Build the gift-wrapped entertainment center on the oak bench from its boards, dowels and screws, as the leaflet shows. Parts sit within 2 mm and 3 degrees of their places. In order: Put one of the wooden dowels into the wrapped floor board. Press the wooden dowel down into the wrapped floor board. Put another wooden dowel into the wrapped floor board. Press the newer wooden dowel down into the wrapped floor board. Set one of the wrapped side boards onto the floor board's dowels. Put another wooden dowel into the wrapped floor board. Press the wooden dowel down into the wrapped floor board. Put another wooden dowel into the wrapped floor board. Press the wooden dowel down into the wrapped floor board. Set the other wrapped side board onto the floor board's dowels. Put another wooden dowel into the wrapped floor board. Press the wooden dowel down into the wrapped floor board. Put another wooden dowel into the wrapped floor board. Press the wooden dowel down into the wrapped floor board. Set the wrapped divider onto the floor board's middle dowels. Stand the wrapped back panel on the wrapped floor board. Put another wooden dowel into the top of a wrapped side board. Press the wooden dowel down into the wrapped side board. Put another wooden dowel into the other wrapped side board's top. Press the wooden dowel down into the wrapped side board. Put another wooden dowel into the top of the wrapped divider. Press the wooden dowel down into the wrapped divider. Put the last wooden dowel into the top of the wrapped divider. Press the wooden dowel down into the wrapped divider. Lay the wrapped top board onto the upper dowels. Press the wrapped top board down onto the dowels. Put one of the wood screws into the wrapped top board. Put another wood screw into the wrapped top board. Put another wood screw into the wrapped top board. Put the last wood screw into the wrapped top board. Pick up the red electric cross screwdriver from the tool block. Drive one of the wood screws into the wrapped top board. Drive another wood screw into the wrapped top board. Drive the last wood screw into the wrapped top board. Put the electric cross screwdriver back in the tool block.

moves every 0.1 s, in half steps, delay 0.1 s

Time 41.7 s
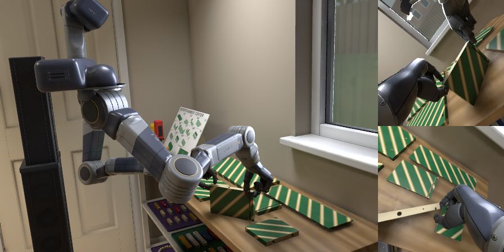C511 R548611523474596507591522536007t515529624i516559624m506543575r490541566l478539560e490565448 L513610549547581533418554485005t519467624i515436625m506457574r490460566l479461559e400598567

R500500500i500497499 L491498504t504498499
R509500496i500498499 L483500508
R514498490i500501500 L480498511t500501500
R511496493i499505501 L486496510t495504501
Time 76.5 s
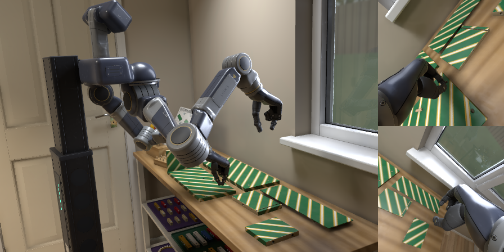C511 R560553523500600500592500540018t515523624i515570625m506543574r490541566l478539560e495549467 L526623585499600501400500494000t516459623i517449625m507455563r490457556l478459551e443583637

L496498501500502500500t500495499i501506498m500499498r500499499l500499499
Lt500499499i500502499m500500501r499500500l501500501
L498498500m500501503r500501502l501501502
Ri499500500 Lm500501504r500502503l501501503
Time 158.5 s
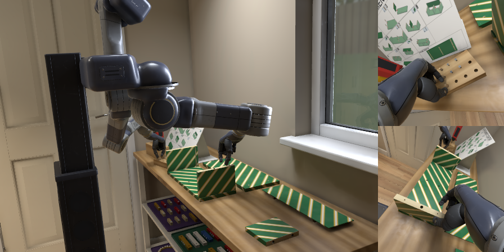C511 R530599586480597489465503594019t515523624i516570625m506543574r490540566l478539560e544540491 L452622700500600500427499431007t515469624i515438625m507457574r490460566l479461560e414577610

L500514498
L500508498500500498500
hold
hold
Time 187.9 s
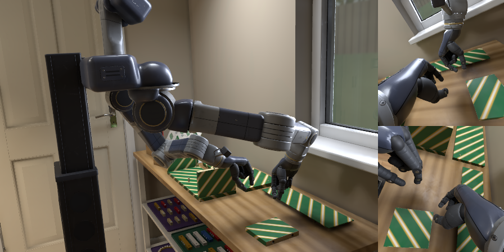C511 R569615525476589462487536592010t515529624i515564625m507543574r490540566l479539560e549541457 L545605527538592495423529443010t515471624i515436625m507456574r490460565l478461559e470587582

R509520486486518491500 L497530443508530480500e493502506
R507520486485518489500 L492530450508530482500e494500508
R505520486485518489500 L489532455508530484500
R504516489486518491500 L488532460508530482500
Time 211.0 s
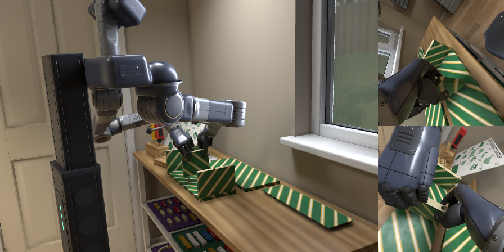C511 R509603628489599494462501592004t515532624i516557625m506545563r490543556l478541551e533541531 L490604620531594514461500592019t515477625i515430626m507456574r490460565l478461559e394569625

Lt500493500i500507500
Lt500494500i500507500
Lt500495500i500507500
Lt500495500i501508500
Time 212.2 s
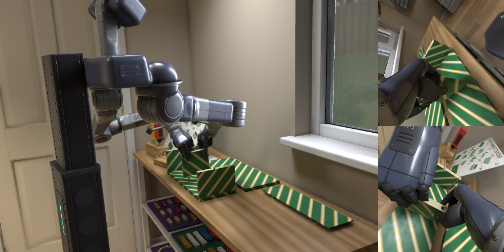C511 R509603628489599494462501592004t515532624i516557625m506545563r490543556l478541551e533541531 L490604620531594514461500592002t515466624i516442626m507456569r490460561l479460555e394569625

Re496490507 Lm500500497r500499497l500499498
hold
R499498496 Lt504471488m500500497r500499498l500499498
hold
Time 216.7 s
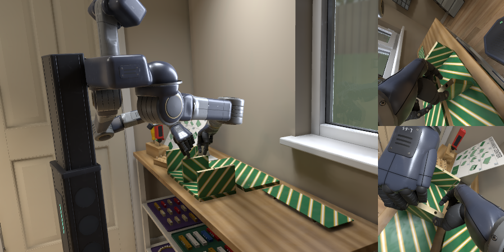C511 R509599628485598490461503592020t515522625i515571626m507544572r490540563l478539556e532539533 L490600620527596511460501592020t514477625i515429625m506456572r490460562l479461558e396567627

R500500498l501500502 L500500498r500500502l500500501
Lr500500502
Rt500497501i500505501m500500505 Lm500500501r500500502
Rt499486502i500517502m499505523
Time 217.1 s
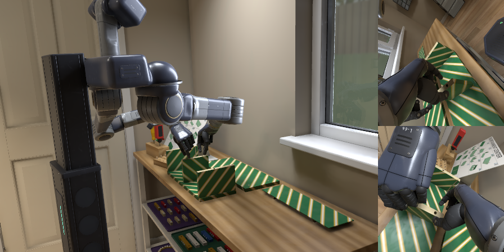C511 R509599628485598490461503592019t515523625i515571626m506544574r490540566l479539559e532539534 L491600620527596511460501592019t515477625i515429625m506456573r490460565l478461559e396567627

Rt500474500i503526500m499528544
Rt500471497i505525498m499552543
Rt500478497i505518497m501555526l500500501
Ri506510498m501534506
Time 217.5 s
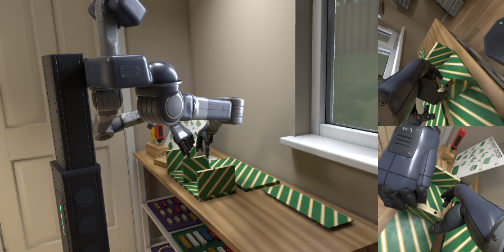C511 R509600628485598490461503592080t515495625i519599626m505581623r490540566l479539559e532539534 L490600620527596511460501592019t515477625i515429625m506456574r490460566l478461559e396567627

Rm501516500
hold
hold
hold
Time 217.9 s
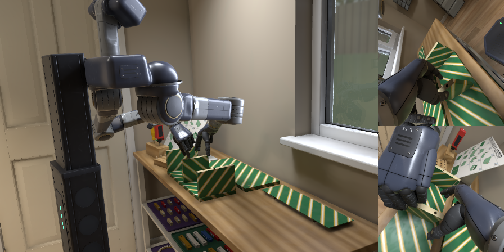C511 R509600628485598490461503592096t515488623i524606624m506606625r490540566l479539560e532539534 L490600620527596511460501592019t515477625i515429625m506456574r490460566l478461559e396567627

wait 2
R499496496t500508502i500497501m500497500 L500496498t501496500i500502500
R499494496502500500500t500517502i500488501m500488500 L500494498t501494500i500504500
R500492498t500516501m500488500 L500494498e501490506
R500492498t500511500i500489500m500488500 L500492498t500497500i500504500
R499492496t500510500i500489500m500488500 L500492498i500504500
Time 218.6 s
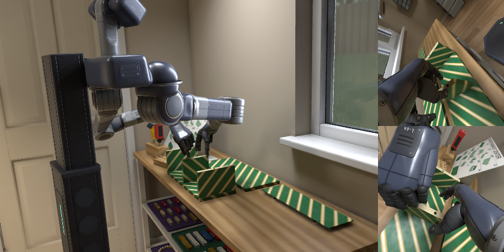C511 R509599628485598491461503592078t515502625i524595626m506596625r490540566l479539560e532539533 L491599620527596511460501592013t515472625i515432625m506456574r490460566l478461559e396566628

R499492496t500513500i500488500m500488500 L499492496t500496499
R501492498t500513500i500489500m500488500 L499492496t501484495i502514496m500500498r500499498l501500498
R500492498t500510500i500489500m500488500 L500492498t500496499i500503499m500500501r500499500l501500500
R499492496t500503500 L500492498t499505501i499498501m500500501r500500501
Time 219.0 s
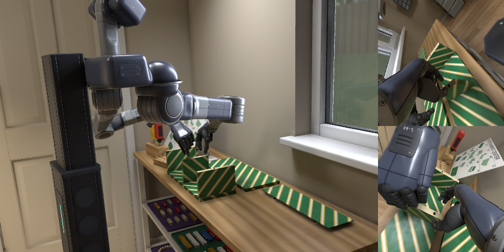C511 R510597629485598491461503592050t515516625i524581626m506582625r490540566l479539560e532538533 L490598620527596511460501592004t516466623i516438624m506456574r490460566l478461559e396565629

R499492496t501512498i499492499m500493499r500500499l500500499 L498492499m500500501l500500501
R500494498t500501500i500496500m501497500r500500501l501500500 L498492499
R498494499t501511498i499493499m500494499r500500499 L500492498
R497492497502500501500t503527490i499484496m500485495r500500497l500501498 L500492498
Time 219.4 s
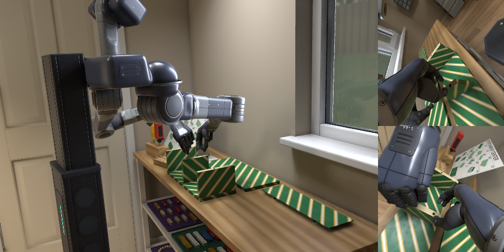C511 R510596629485598491461503592031t515525624i523572625m506572625r490540566l479539559e532537533 L490596620527596511460501592009t515470624i515436625m506456574r490460566l479461559e396564629

R499492496t500498500i501500500m500500501r500500501l500500501 L499492496
R501492496m500505502r500500501l500500501 L499492496
R500492498i501509502 L500492498
R498492499 L500492498
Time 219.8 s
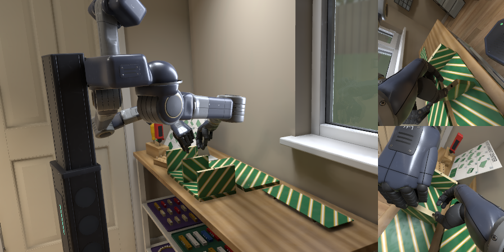C511 R509595629484598492461502592022t516530623i524567625m506568625r490540566l479539560e533537533 L490594620527596511460501592009t515471624i515436625m506456574r490460566l479461559e396564629

R498492499 L499492496
R499492496 L501492496
R499492496 L501492496
R501492496498500499500
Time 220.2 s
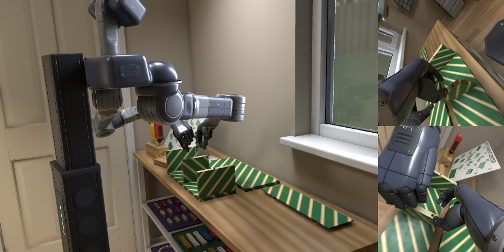C511 R509593629484598492461502592032t515523624i524570625m506570625r490540566l479539560e533536533 L490593620527596511460501592009t515471624i515436625m506456574r490460566l479461559e397563630

R501492494
L500498498
hold
hold
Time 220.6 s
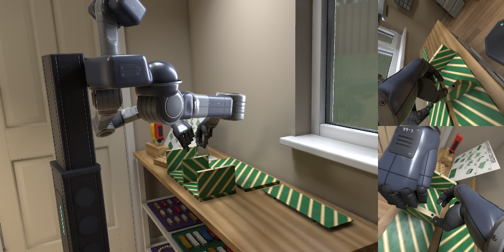C511 R509592628485598490461503592032t515523624i524570625m506570625r490540566l479539560e533535533 L491592620527596511460501592009t515471624i515436625m506456574r490460566l479461559e397563630

hold
B500500495
B500500481
B500499463
B500499452
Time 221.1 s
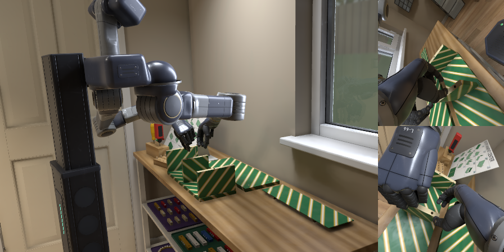C511 R512592627485598491463503593032t515523624i524570625m506570625r490540566l479539560e533535530 L493592619528596510463501593009t515471624i515436625m506456574r490460566l479461559e399563631

L503498493 B500499450
B500499458
B500499474
hold
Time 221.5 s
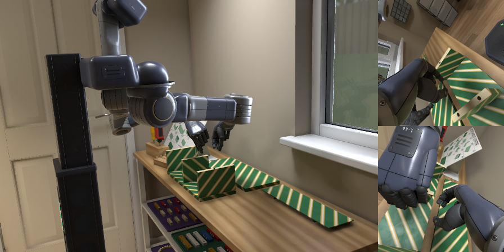C511 R528592613483598493477503597032t515523624i524570625m506570625r490540566l479539560e535535515 L508592608529596506476501597009t515471624i515436625m506456574r490460566l479461559e417563634

hold
hold
hold
hold
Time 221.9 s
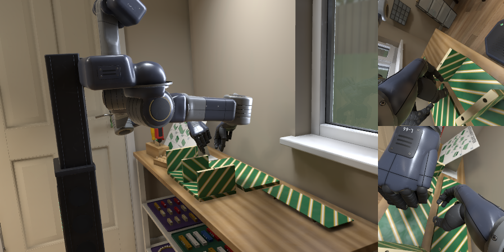C511 R529592612483598493478503598032t515523624i524570625m506570625r490540566l479539560e535535514 L509592607529596506478501597009t515471624i515436625m506456574r490460566l479461559e418563634

R519502469506512492500 L508502490499488502500
R536508442511526485500 L517504484497474505500
R543510430515530484500e545488405 L524506480495470505500
R540510433515530484500 L528504481495470505500
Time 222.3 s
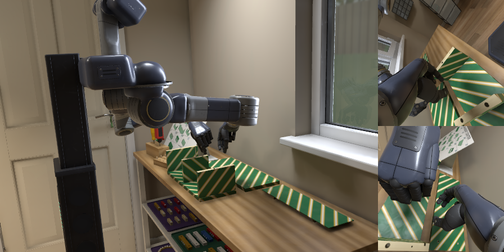C511 R533593607489599499488500599032t515523624i524570625m506570625r490540566l479539560e540535504 L511593606526596507468502595009t515471624i515436625m506456574r490460566l479461559e419564634

R539510437514530482500 L531504484495468505500
R537512440514528482500 L536506485495468505500
R535512440514528482500 L540506486496470507500
R535514440514528482500 L546504485497470507500e541492509
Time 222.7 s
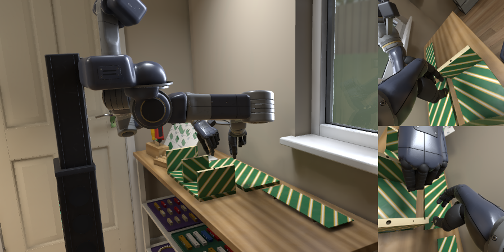C511 R543596593503599511509489599032t515523624i524570625m506570625r490540566l479539560e546530486 L518595602520598508447504585009t515471624i515436625m506456574r490460566l479461559e423565633

R536514442514528482500 L550504484497470507500e545490508
R536514442514528482500 L552506484496470507500e550494504
R536514444516528482500 L554508485496470507500
R536518444516526480500 L558510486497470507500
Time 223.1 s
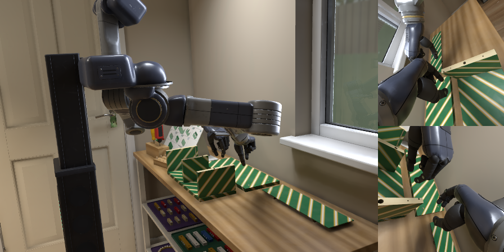C511 R551599581519596519527476593032t515523624i524570625m506570625r490540566l479539560e546538470 L528596600512599509429502570009t515471624i515436625m506456574r490460566l479461559e433564635

R536518444516526480500 L560510486497468507500
R536520444516528480500e445592443 L562512485496468507500
R536522444518528479500e435590450 L562516485496470509500
R536524444518526479500 L564520485498470509500
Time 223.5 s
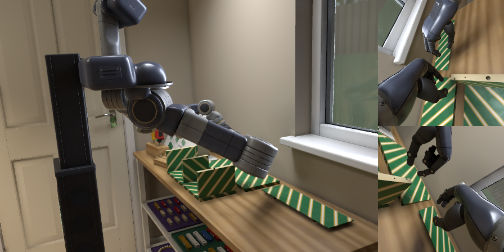C511 R560603569537589525541460582032t515523624i524570625m506570625r490540566l479539560e536559456 L542599597503600508414499551009t515471624i515436625m506456574r490460566l479461559e447562633

R536528444518524479500 L566522482498470509500
R538530444518524479500 L566526482498470509500
R538534444518526479500e390578485 L564530483498468509500e572486466
R538536442520526479500e387570500 L564536483498468511500e571484461
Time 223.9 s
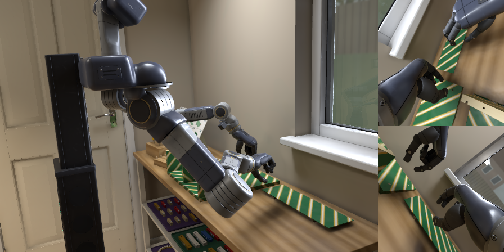C511 R569609557555579528549443566032t515523624i524570625m506570625r490540566l479539560e516579447 L556604593494600505405492531009t515471624i515436625m506456574r490460566l479461559e463561628

R538540442520524479500e407550506 L561542481498470511500
R539546439520524481500e444528507 L559548480500470510500
R541550437520524481500e481510505 L557556478500470510500
R538546442521522483500 L550558478500472510500
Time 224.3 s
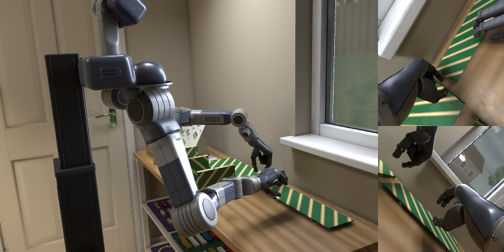C511 R579617544571565527550427546032t515523624i524570625m506570625r490540566l479539560e496590447 L570614589484599501402484508009t515471624i515436625m506456574r490460566l479461559e479558617

R522526464514512489500 L529544485501482506500
L507524494
L494510501
L495502503
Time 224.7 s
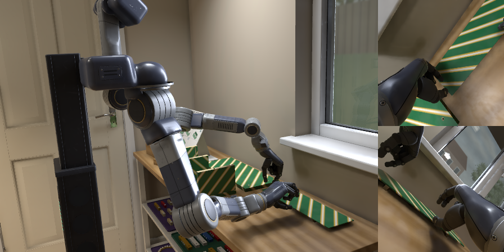C511 R585624535578557525547419534032t515523624i524570625m506570625r490540566l479539560e497590448 L577623585478598499403478494009t515471624i515436625m506456574r490460566l479461559e487557607

hold
hold
hold
hold
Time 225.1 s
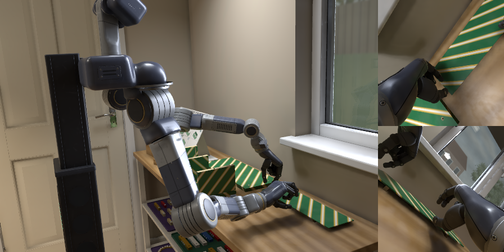C511 R584624536578557525548419534032t515523624i524570625m506570625r490540566l479539560e497590448 L577624585479598499402479494009t515471624i515436625m506456574r490460566l479461559e487558607

L496498501
R497498503
hold
R498498500
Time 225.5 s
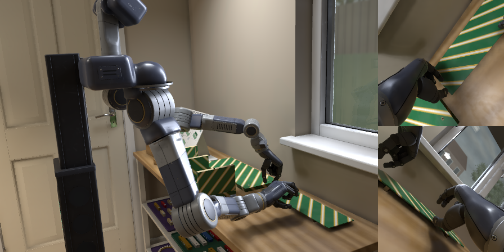C511 R584624536578557525548419534032t515523624i524570625m506570625r490540566l479539560e497590448 L577624585479598499402479494009t515471624i515436625m506456574r490460566l479461559e487558607

hold
L496498501
L501504504
R499500502500502500500 L507518511500498500500
R501504504 L509524510
R501504504500502500500 L503520505
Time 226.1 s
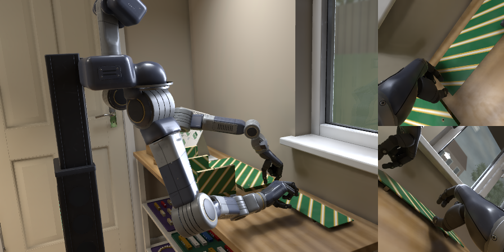C511 R584624536579557525548419534032t515523624i524570625m506570625r490540566l479539560e497590448 L578626587479598499402479494009t515471624i515436625m506456574r490460566l479461559e488558606

R499502504 L500514502
R499502504500502500500 L498512500
R499502502 L496512499
L498512499i500498500
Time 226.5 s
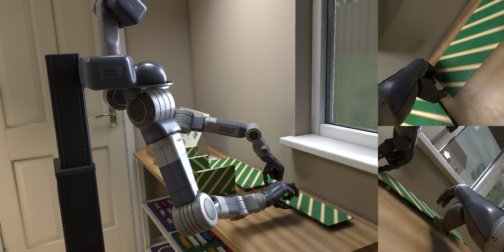C511 R585625537579557524548419533032t515523624i524570625m506570625r490540566l479539560e498591450 L579629587479598499402479493009t515471624i515437625m506456574r490460566l479461559e488559604

L498508499i500498500
hold
Li499497501
hold
Li499496501
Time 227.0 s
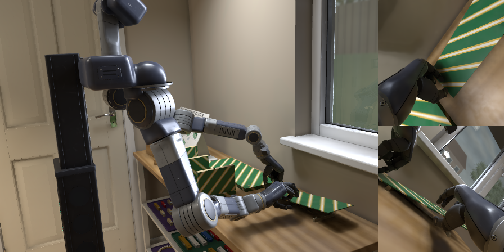C511 R585625537579557523549419533032t515523624i524570625m506570625r490540566l479539560e498591451 L579631587479598499402479493009t515471624i515437625m506456574r490460566l479461559e488559603

R505500503500500498500
R512504507497500497500
R519504510 Li499496501
R526500512498500499500
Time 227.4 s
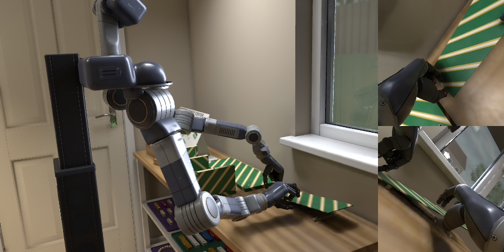C511 R587626538580556523547419534032t515523624i524570625m506570625r490540566l479539560e499591452 L579631587479598499402479493009t515471624i515437625m506456574r490460566l479461559e488559603

R528500512 Li499495501
R525500510
R518498506 L498498500
L498494500i499494501
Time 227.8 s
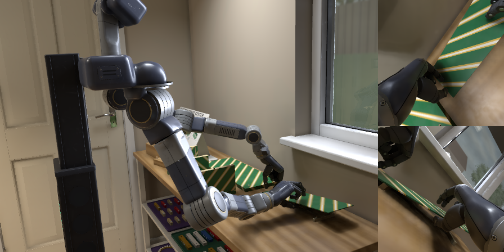C511 R593626541580556522547419535032t515523624i524570625m506570625r490540566l479539560e505589456 L579631587479598499402479493009t515471624i515437625m506456574r490460566l479461559e488559603

R500498500505500503500 L498488500
R500498498514500505500 L496482499
R500496498518500506500 L496468499
R500496498518500508500 L498452500i500499500
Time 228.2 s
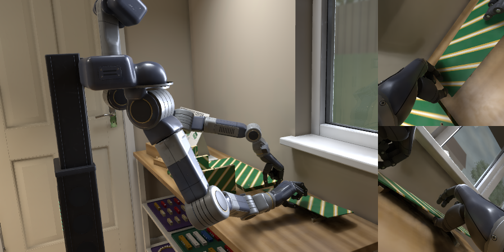C511 R594626541578556526549418529032t515523624i524570625m506570625r490540566l479539560e506589456 L578628587479598499403479493012t515471624i514432626m506456574r490460566l479461559e488559604

R500496498516500506500 L498436500i500501500e501472520
L498426500i500503499
R498498499t500501501 L498438500i500504499
L498470499
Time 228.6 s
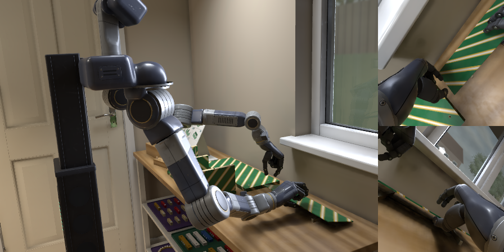C511 R594626541576557531552418522033t515523624i524570625m506570625r490540566l479539560e506589456 L579614587479598499402479493011t515471624i515434626m506456574r490460566l479461559e488554608

hold
Rt500501500
hold
Rt500503499i500496500m500495500
hold
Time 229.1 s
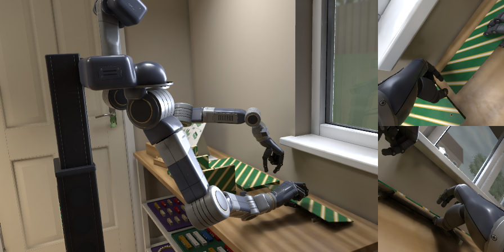C511 R594626541576557531552418522032t515523625i524570625m506570625r490540566l479539560e506589456 L579612587479598499402479493010t515471624i515435625m506457574r490460566l479461559e488553609

Ri500496500m500495500
Rt500501500i500495500m500495500
Rt500499500m500495500
Rt500499500i500495500m500495500
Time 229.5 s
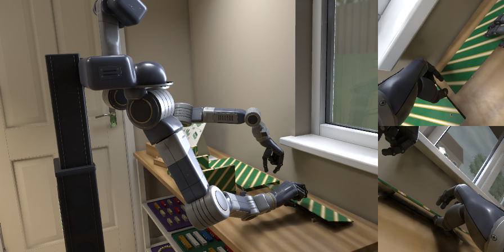C511 R594626541576557531552418522024t515525624i524564625m506563626r490540566l479539560e506589456 L579612587479598499402479493010t515471624i515435625m506457574r490460566l479461559e488553609

Rt500501500i500495500m500495500
Rt500501500i500495500m500495500
Ri500495500m500494500
Ri500495500m500494500
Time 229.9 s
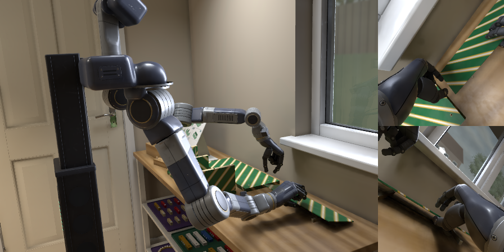C511 R594626541576557531552418522018t515524625i524558625m506557626r490540566l479539560e506589456 L579612587479598499402479493010t515471624i515435625m506457574r490460566l479461559e488553609

Ri500495500m500494500
Ri500495500
Rt500506499i499499499m500499499
Rt501512497i499497498m500497497r500500498l500500498
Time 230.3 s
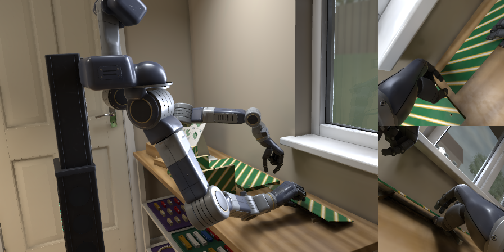C511 R594626541576557531552418522012t515525625i524553626m506551626r490540566l479539560e506589456 L579612587479598499402479493010t515471624i515435625m506457574r490460566l479461559e488553609

Rt501519495i498495497m499494496r500500497l501500497
Rt502520494i498493497m499493496r500500497
Rt501514495m499493496r500500497l501501497
Rt502515496i499493498m500491496r500500497
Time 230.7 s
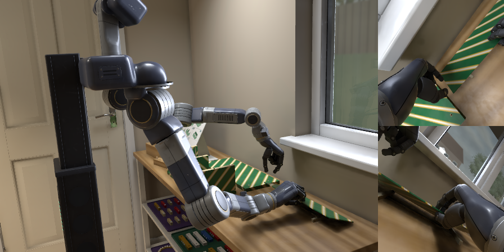C511 R594626541576557531552418522000t515535623i522550623m505549624r490540563l479539557e506589456 L579612587479598499402479493010t515471624i515435625m506457574r490460566l479461559e488553609

Rt502515495m500490495r500500497l500500498
Ri499493498r500500497l500500498
Rt501517494i498492497m498489495l500500498
Rt501518494r500501497l500501498
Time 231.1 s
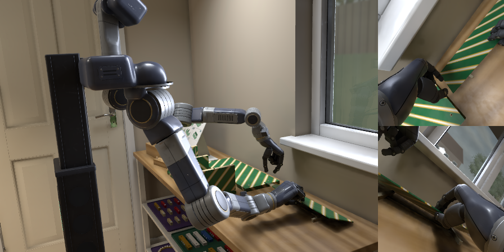C511 R594625541576557531552418522000t516535623i523549624m508548624r490540559l479540554e506589456 L579612587479598499402479493010t515471624i515435625m506457574r490460566l479461559e488553609

hold
R500496500t503532485i496487494m498484490l500501499
R502488500t507546470i494479487m497476482r499502499
R504478501t508549467i493477486m497475481l500501499
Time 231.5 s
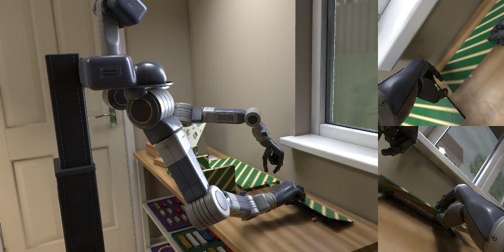C511 R594625541576557531552418522000t516535623i524547624m506547624r490541557l478541552e506589456 L579612587479598499402479493010t515471624i515435625m506457574r490460566l479461559e488553609

R507470503t508549466i491477486m496474480
R507464504i492476485r500501499
R507458504t508548467i492475485
R507456503m496473479
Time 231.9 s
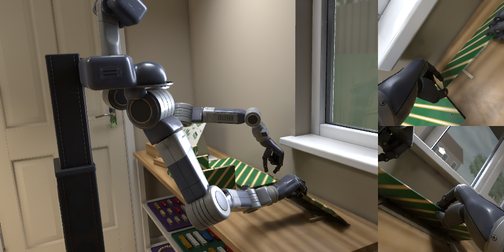C511 R596619542576557531552418522000t516537623i523548625m506547625r490543556l478542551e506589455 L579612587479598499402479493010t515471624i515435625m506457574r490460566l479461559e488553609

R502456500
R498466500
R498482499
hold
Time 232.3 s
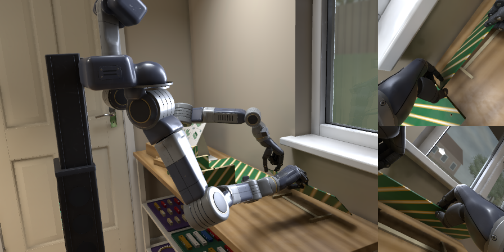C511 R597611542576557531552418523000t516537623i523548625m506548625r490543556l478542551e505589453 L579612587479598499402479493010t515471624i515435625m506457574r490460566l479461559e488553609

R498498500502500500500
Rt508547468i491474484m495472477
hold
L494490501t500499500i500501500
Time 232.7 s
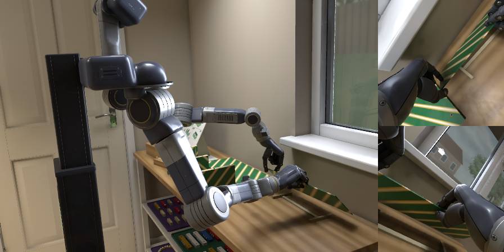C511 R597611542576557531552418522000t516537623i523548625m506548625r490543556l478542551e505589453 L579612587479598499402479493010t515471624i515435625m506457574r490460566l479461559e488553609

L491478504t501494499i501506499m500500499r500500498l500500499
L483470516t501493498i501507498m500500497r500500497l500500498
L471472534t500501500i500499500m500500501r500499500l501500500
R492486485 L459470543m500500501r500500501
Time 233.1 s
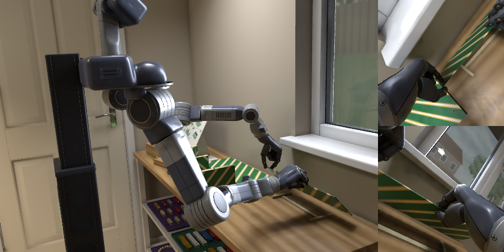C511 R597611542576557531552418522000t516537623i523548625m507547625r490543556l478542551e505588453 L576608590479598499402479493002t515466623i516441624m506457572r490460564l478461558e487552612

R486468460 L448462541m500500502l500500501e458496549
R484456440 L442454534
R484454434 L441452530
R485454436 L443452530
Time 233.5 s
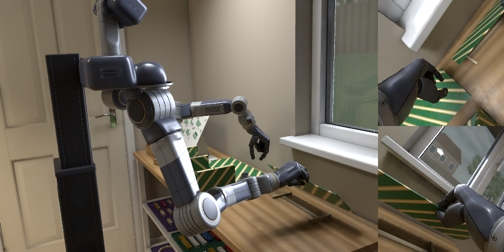C511 R595604533576557531552418522000t516537623i523548625m507547625r490543556l478542551e499589447 L565600598480598499402480493009t515470624i515436625m506456574r490460566l478461559e477552622

R485454438 L444454532
R488464451t507546469m495471477 L457466525
R493482477 L478484511
hold
